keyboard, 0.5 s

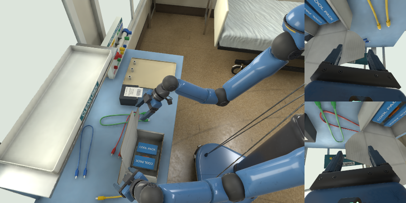R -54 820 519, -63 74 -23, 33 0 -94, 76. L -113 821 190, -51 74 43, -64 0 -77, 76. Base. Camera 1860, 0 81 58, 100 -1 0

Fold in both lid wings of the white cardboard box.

R> d19 s31 e11 L> d29 f1 w21 q11
